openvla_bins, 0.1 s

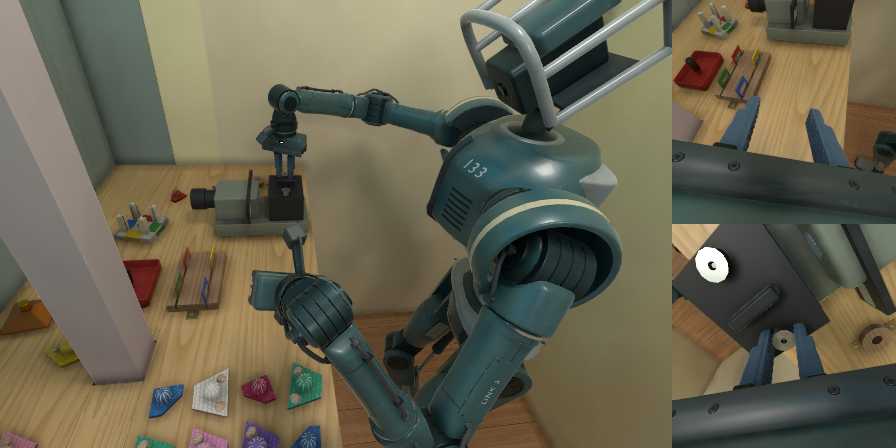R -144 -142 986, -7 79 61, -95 -24 20, 22. L -102 92 589, -41 -5 91, 90 13 41, 50. Base. Camera 1547, 7 -80 -60

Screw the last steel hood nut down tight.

127 128 127 127 140 137 30 128 128 128 128 128 128 117 128 128 128
